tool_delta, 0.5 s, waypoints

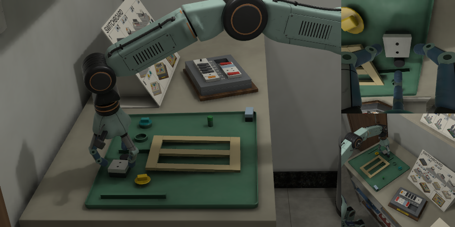R -196 726 1238, 5 98 17, -72 -8 68, 65, tips 0 -41 147, 35 20 146, -35 21 147. Base. Camera 770, -4 45 89, 100 9 0

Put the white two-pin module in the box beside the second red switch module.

R500499507500500500481t500511499i490494499m509494499 B500500500
